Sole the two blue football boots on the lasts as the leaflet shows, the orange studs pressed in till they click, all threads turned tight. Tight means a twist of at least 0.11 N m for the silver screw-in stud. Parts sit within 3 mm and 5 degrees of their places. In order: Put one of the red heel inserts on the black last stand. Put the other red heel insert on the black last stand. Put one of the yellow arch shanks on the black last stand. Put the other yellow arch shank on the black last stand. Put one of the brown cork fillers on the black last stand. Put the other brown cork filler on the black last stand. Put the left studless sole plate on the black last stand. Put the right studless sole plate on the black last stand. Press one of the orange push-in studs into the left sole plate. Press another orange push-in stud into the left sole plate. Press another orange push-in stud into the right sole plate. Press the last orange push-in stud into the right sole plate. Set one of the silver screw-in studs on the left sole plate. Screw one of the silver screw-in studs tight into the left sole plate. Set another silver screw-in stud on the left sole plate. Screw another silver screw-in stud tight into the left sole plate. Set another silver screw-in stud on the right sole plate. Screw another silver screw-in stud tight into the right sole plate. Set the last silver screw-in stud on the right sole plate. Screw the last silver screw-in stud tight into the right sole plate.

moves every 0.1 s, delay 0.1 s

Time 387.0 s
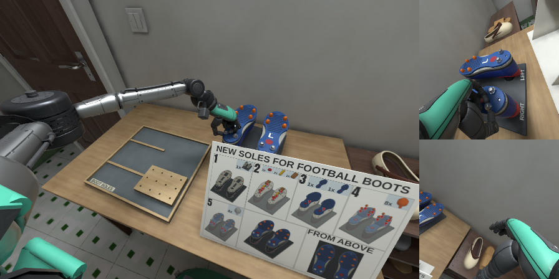C545 R613503299500600500535500594096t515488623i521606624m504606625r487607622l472604602e604488199 L508606360500600500403500476011t518472607i518436608m507457566r490459558l478460553e416547310 E520539

L501499498500459500500m500500506
L501500499500457500500m499500505r500500502l500500502
L500500500500454500500r500500502
L500499500501451500500r500500502l500500502
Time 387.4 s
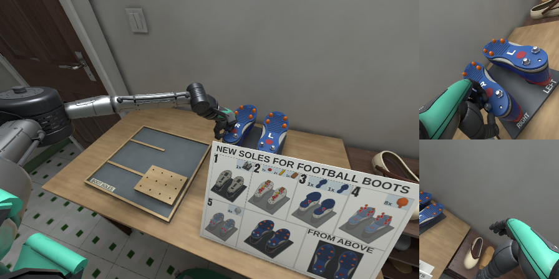C545 R613503299500600500535500594096t515488623i521606624m504606625r487607622l472604602e604488199 L508606360500600500436500423014t517474606i517432607m506457573r490460563l478460556e413545309 E520539

L500499500501448500500r500500502
L501500499500445500500r500500502l500500502
L500500499500444501500e545509511
L500500499500451502500t500496500i500504500l501501501
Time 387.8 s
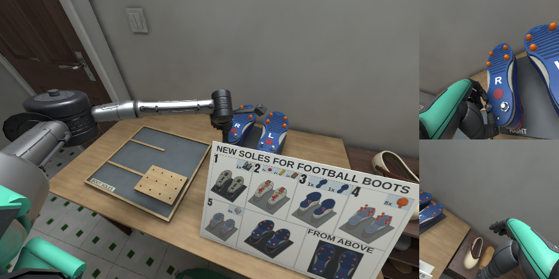C545 R613503299500600500535500594096t515488623i521606624m504606625r487607622l472604602e604488199 L508606359502600500507500400014t517474606i517432607m506457574r490460565l478460559e423549312 E520539

L500499499500468502500l501501501
L500500498499484501500i500505500
Lt500498500i500505500
L499500499500498501500t500498500i501505500
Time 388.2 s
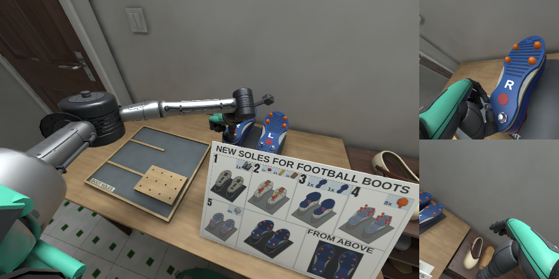C545 R613503299500600500535500594096t515488623i521606624m504606625r487607622l472604602e604488199 L508606359501600501546500411009t517470606i518436608m506457574r490460566l479461560e436551314 E520539

Li501505500
Lt500498500i501505500
L501500500500509500500t500497501i499500500
L500501501499530500500t500499499i500503498e474492498
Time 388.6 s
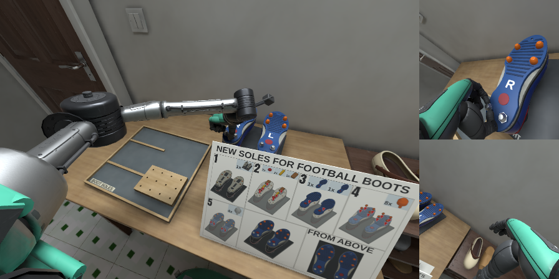C545 R613503299500600500535500594096t515488623i521606624m504606625r487607622l472604602e604488199 L508606359500600501546501411005t517468606i518440609m506457574r490460566l479461560e437551314 E520539

L500501501499547500500t501495497i501507496m500500497r500500498l500500498
L499501500500554500500t501491495i502511494r500500497l501500497
L500500500500556499500m500500497e459492488
L500500500500556499500t501490495i502511494m500500497r500500497l501499497
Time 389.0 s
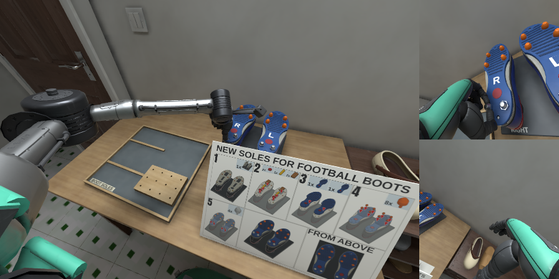C545 R613503299500600500535500594096t515488623i521606624m504606625r487607622l472604602e604488199 L508606359500600500480500402004t517467606i518440608m506457571r490460564l479461558e423548312 E520539

L500500499500553499500m500500497r500500497e477488492
L500500499500547499500m500500497l500500498
L500500500500542499500m501500497r500500497l500500498
L500500500500540499500
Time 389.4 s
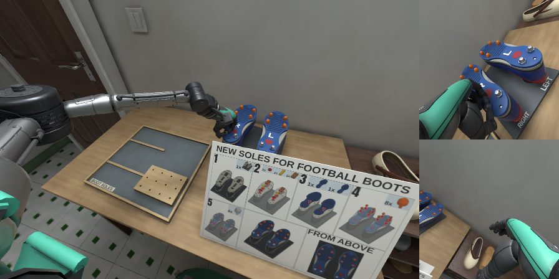C545 R613503299500600500535500594096t515488623i521606624m504606625r487607622l472604602e604488199 L508606360500600500419500441003t517467606i518440608m506457568r491460561l479461555e413544309 E520539

L500500500500540499500m500500497r500499497l500499498
L500499500500540500500
L500499500500531499500
L500499499500519499500t501492496i502510495m500499499l500499499
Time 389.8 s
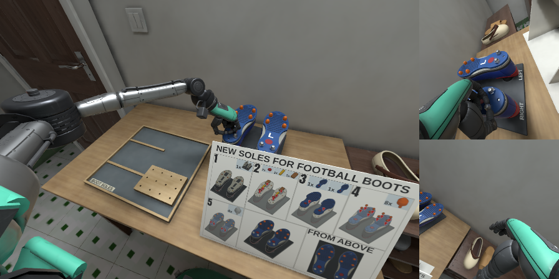C545 R613503299500600500535500594096t515488623i521606624m504606625r487607622l472604602e604488199 L508606360500600501400500494003t517467606i518440608m506457564r491459558l479460553e417547310 E520539

L500499499500509500500t500496498i501504498l500500499
Lt500501500i500499500m500500501l500500501
Lr500500501l500501501
L500500500500499500500t500503501i499498500
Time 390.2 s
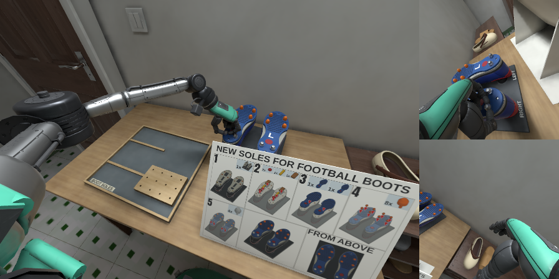C545 R613503299500600500535500594096t515488623i521606624m504606625r487607622l472604602e604488199 L508606360500600501400500507005t517467606i518439608m506456564r491459557l479459552e420549311 E520539

L499500500500485500500t500503501i499498500
L499500500500468500500t500505500i499495499
L499499500500459500500t500505500i499494499m500500504r500500503l501501502
L499499499500458499500t500503500m500500506r500501504l501502503
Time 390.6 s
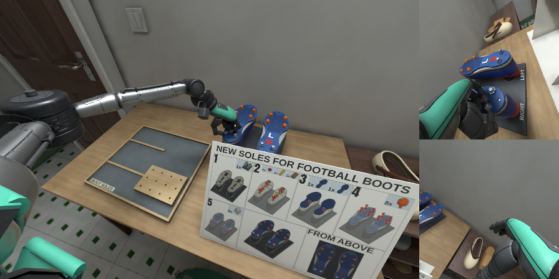C545 R613503299500600500535500594096t515488623i521606624m504606625r487607622l472604602e604488199 L508606360500600501403500476011t517472607i518436608m506457565r491459558l478460553e416547310 E520539

L500499499500459499500t500501500i500498500m500500506l500501505
L501500499500457500500m500500505l500500503
L500500499500454500500r499500502l500499503
L500500500500451500500m500500502
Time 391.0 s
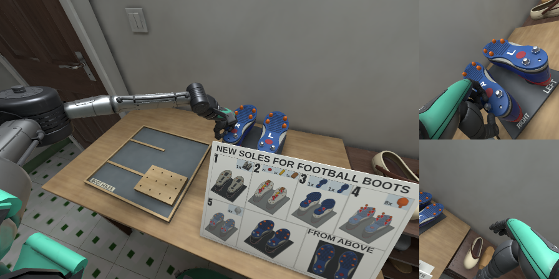C545 R613503299500600500535500594096t515488623i521606624m504606625r487607622l472604602e604488199 L508606359500600500436500424014t517474607i517432607m506457572r491460562l479461558e413545309 E520539

L500500500500447500500r500500502
L500500499500445501500m500500501r500500502l500500501
L500500499500444501500e546508511
L501500499500451501500t500495500i500504500
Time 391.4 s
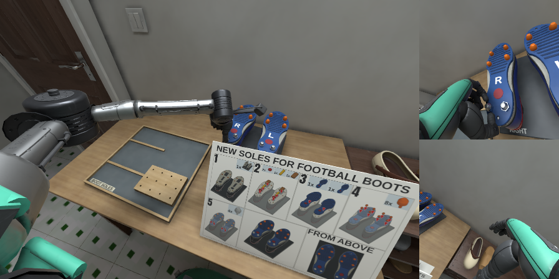C545 R613503299500600500535500594096t515488623i521606624m504606625r487607622l472604602e604488199 L508606359502600500508500400014t517474607i517432607m506457574r490460565l479461559e423548312 E520539

L500499499500468502500i500505500r500499501
L499500498499484502500
L499500499i500505500
Lt500499500i500505500
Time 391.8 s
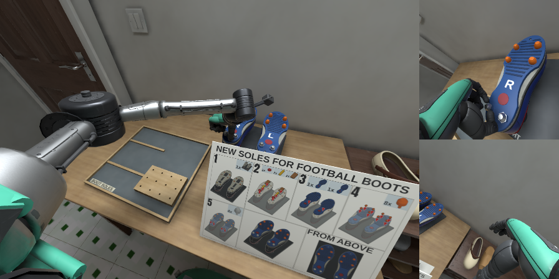C545 R613503299500600500535500594096t515488623i521606624m504606625r487607622l472604602e604488199 L508606359501600501547500412007t517469607i518437608m506457574r490460566l478461560e436551314 E520539

Lt500499500
L500500500500508500500t500497500i500505500
L500500500500529500500t500499498i500503498e474493498
L500500500500547500500t501495497i501506496m500500497r500500497l500500498
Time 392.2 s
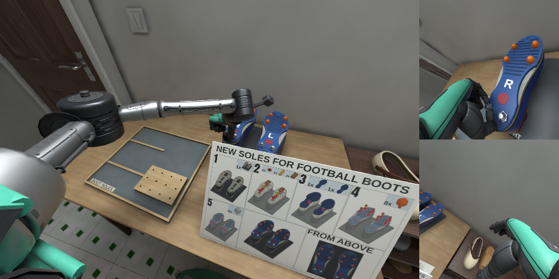C545 R613503299500600500535500594096t515488623i521606624m504606625r487607622l472604602e604488199 L508606359501600500538500407004t517468607i518440609m506457574r490460566l479461560e435551314 E520539

L500500500500554500500t501491495i502510494l501500497
L500500500500556499500t501491496m500500497r500500497e460491488
L500500500500556499500t501490496i502511495m500500497r500500497l501499497
L500500499500553500500m500500497r500500497e478489492
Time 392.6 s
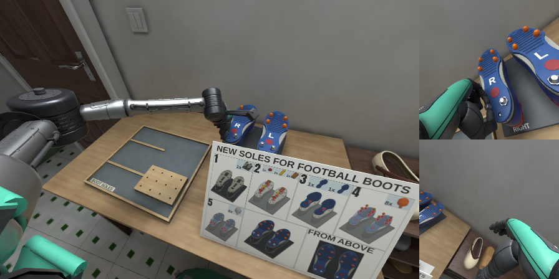C545 R613503299500600500535500594096t515488623i521606624m504606625r487607622l472604602e604489199 L508606360500600500460500408004t518467606i518440608m506457571r490460563l479461557e419547311 E520539

L500500499500547499500m500500497r500500497l500500498
L500500499500542499500m500500497r500500497l500500498
L500500499500540499500
L500500500500540499500i502512494m500500497r500499497l500499498
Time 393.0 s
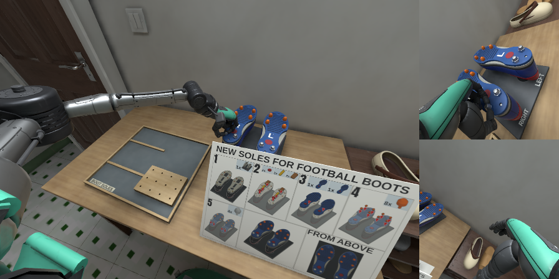C545 R613503299500600500535500594096t515488623i521606624m504606625r487607622l472604602e604489199 L508606360500600501412500453003t517467606i518440608m506457567r490460559l479460554e413544309 E520539

L501500499500540499500
L500500499500532500500
L500500499499519500500t501492496i502510495m500499498l500499499
L500500499499508500500t501496498i501504498m500499500l500500499
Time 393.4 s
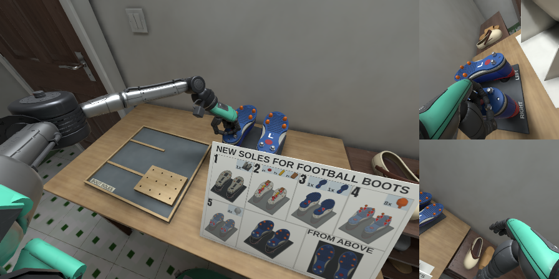C545 R613503299500600500535500594096t515488623i521606624m504606625r487607622l472604602e604489199 L508606360500600501400500502003t517467606i518441608m506457565r490459557l479459552e419548311 E520539

Lt500501500i500499500m500500501r500500501l500500501
Ll500501501
L499500500500499500500t500502501i500498500
L499500500500486500500t500503500i500498500
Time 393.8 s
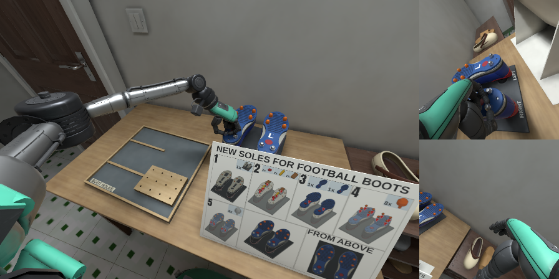C545 R613503299500600500535500594096t515488623i521606624m504606625r487607622l472604602e604489199 L509606360500600500400500506005t517468607i518439609m506456565r491459558l478460553e420549311 E520539

L499500500500468500500t500505501i499495500
L499499500500459500500t500505499i499492499m500500504r500501503l500500502
L499499499500459500500m500500506r500502503
L500499499500460500500m500500506r500501506l501501505
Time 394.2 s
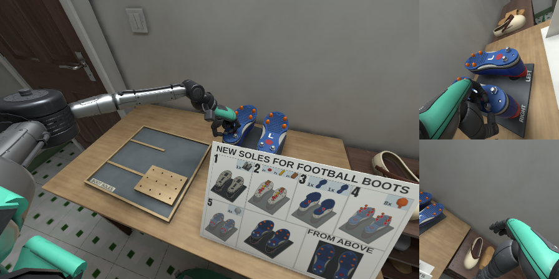C545 R613503299500600500535500594096t515488623i521606624m504606625r487607622l472604602e604489199 L508606360500600500408500461013t517473607i517433608m506457567r491460560l478460554e415546309 E520539

L501500499500459500500i500500501m500500505
L501500499501456500500i500502500l501501504
L500500500501453500500m500500502r500500502
L500499500501449500500i500501500r499500502
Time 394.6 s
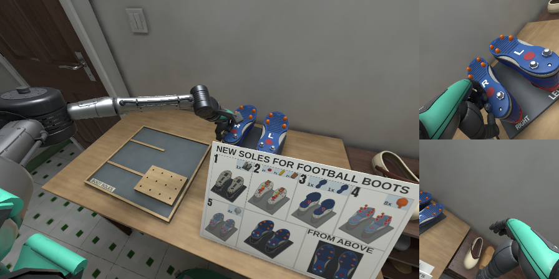C545 R613503299500600500535500594096t515488623i521606624m504606625r487607622l472604602e604489199 L508606359500600500448500415015t517474606i517432608m506457573r491460565l479461559e414545309 E520539

L500499499500446500500
L500500499500445501500e544507512
L501500499500448501500t500497500i500503500
L501499499500464501500t500495500i501505500
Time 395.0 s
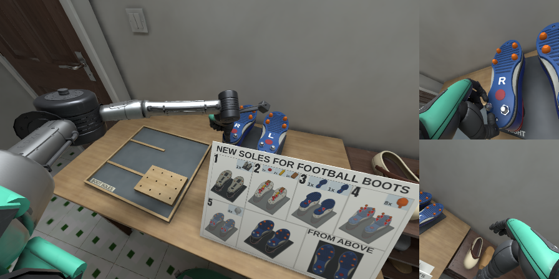C545 R613503299500600500535500594096t515488623i521606624m504606625r487607622l472604602e604488199 L508606359502600501523500403015t517474606i517433608m506457574r490460566l479461559e427549313 E520539

L500500499499481501500i501505500
Li501505500
L499500499500498501500t500498500i500505500
Li500505500
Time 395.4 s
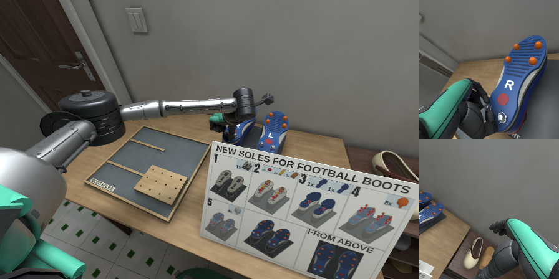C545 R613503299500600500535500594096t515488623i521606624m504606625r487607622l472604602e604488199 L508606359501600501547500412007t517469606i518439608m506457574r490460566l479461559e436550314 E520539

Lt500498500i500505500
L500500499499505500500t500500499i500502499
L500501500499525500500t500495498i501505497m500500498r500499498l500500498
L500501500500545500500t501492496i502509494m500500497r500500497e462491495
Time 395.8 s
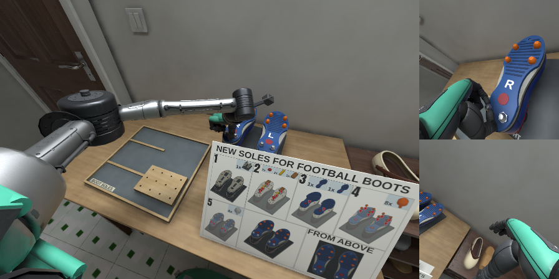C545 R613503299500600500535500594096t515488623i521606624m504606625r487607622l472604602e604488199 L508606359501600500541500409005t517468606i518441609m506457574r490460566l479461559e436550314 E520539

L500500500500554500500t501491496i502510494m500500497l501500497
L500500500500555500500t501490496i502512494m500500497r500500497
L500500500500556500500m500500497r500500497l501499497e466492488
L500501499500555499500m500500497e475488491
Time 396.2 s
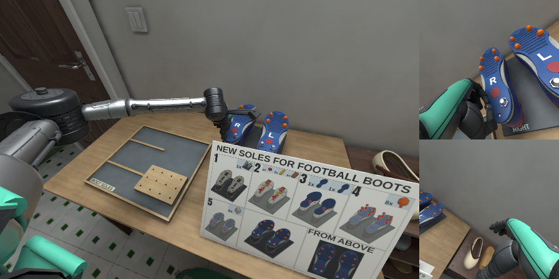C545 R613503299500600500535500594096t515488623i521606624m504606625r487607622l472604602e604488199 L508606360500600500464500407004t518467606i518441608m507457570r490460563l479461556e420547311 E520539

L500501499500548499500m500500497r500500497l500500498
L500501499500542499500m500500497r500499497l500500498
L500500500500540499500
L500500500500540500500m500500497r500499498l500499498
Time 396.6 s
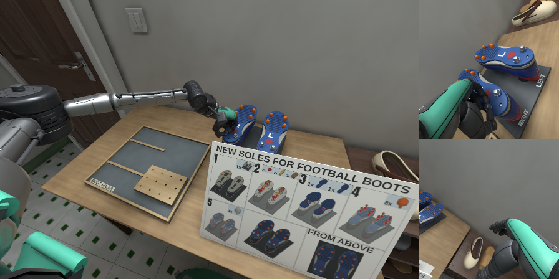C545 R613503299500600500535500594096t515488623i521606624m504606625r487607622l472604602e604488199 L508606360500600500413500451003t518467606i518441608m507457566r490460559l479460553e413544309 E520539

L500500500500540500500
L500500499500533499500
L500500499500522499500m500499499r500499499
L500500499499511500500t500496498i501506497
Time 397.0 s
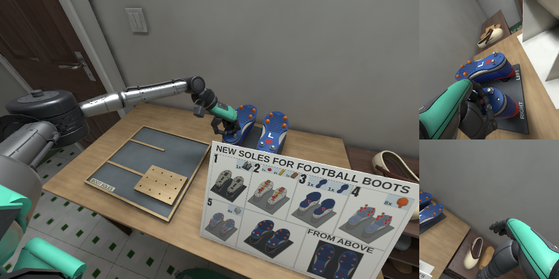C545 R613503299500600500535500594096t515488623i521606624m504606625r487607622l472604602e604488199 L508606360500600501400500500003t518467606i518441609m507457564r490459558l478460552e418548311 E520539

L499500499499503500500t500501500i500501500m500500501r500500501
Li500499500m500501501r500501501
L499500500500500500500t500502500i500498500
L499500500500490500500t501503501i500498500
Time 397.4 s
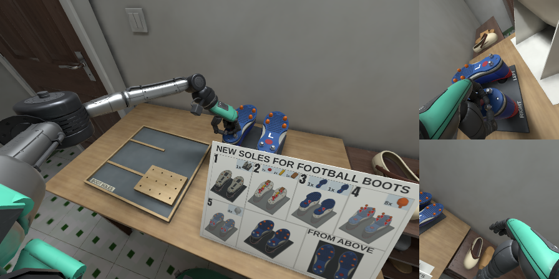C545 R613503299500600500535500594096t515488623i521606624m504606625r487607622l472604602e604488199 L508606360500600500400500506005t517468606i518439609m507457564r490459558l478459552e420549311 E520539

L499500500500473500500t500504500i499497499
L499500500500462500500t500506501i499492499m500500504r500500502l500501502
L499500499500460500500t499503500i499492499m500500506r500502503l500501505
L500499499500461500500i499493500m500500506r500500506
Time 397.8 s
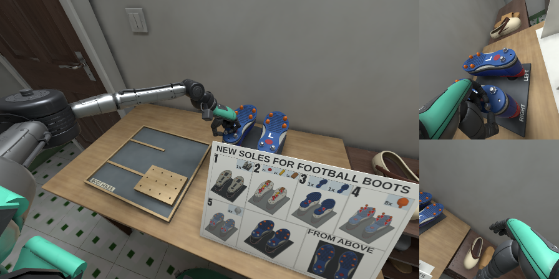C545 R613503299500600500535500594096t515488623i521606624m504606625r487607622l472604602e604488199 L508606360500600500406500466013t518473607i517434608m507457566r490460559l478460553e415546309 E520539

L501500499500460500500i500498500m500500506
L501500500501457500500i500501500l500500502
L500499500501455500500i500502500r500500502
L500499500500451500500i500502500m500499501r500500502l501500502
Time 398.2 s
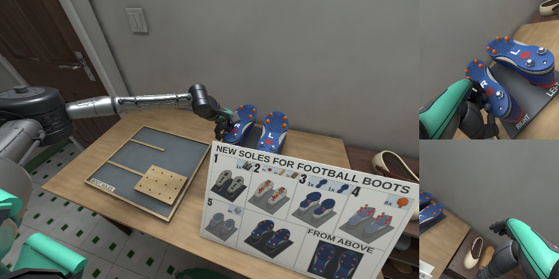C545 R613503299500600500535500594096t515488623i521606624m504606625r487607622l472604602e604488199 L508606359500600500442500419015t517474607i517431607m507457573r490460564l478461557e414545309 E520539

L500500500500447500500
L500500499500445501500e541507512
L500500499500445501500i500501500l500500501
L500499499500457501500t501496499i501505500
